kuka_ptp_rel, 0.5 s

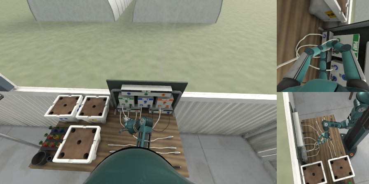R joints 16 -2 110 42 -111 1, 459 57 973, 68 45 -58, 73 -45 51, 15, tips 0 3 152, 17 10 153, -21 12 156. Torso joints 801. Base. Camera 108 -8 1694, 67 -7 -74, -10 -100 0

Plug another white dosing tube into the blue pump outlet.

PTP_REL {A1 -7.99, A2 0.73, A3 -7.97, A4 -5.86, A5 -0.25, A6 -16.30}
GRIP(14.5)
